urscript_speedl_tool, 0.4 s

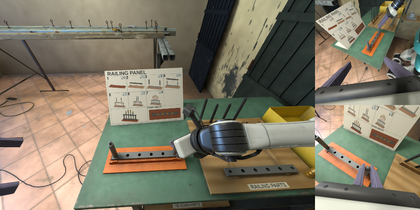R 72 414 281, -26 82 51, 89 0 45, 19. L -353 295 144, 56 71 43, 61 0 -79, 128. Base. Camera 526, 0 63 78, 100 0 0

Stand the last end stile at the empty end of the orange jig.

speedl(in_tool([-0.001, 0.000, 0.001, 0.00, 0.00, 0.00]), a=5) # right
rq_move(183) # right
speedl(in_tool([0.000, 0.000, 0.000, 0.00, 0.00, 0.00]), a=5) # left
rq_move(0) # left
set_base([0.000, 0.000, 0.000])
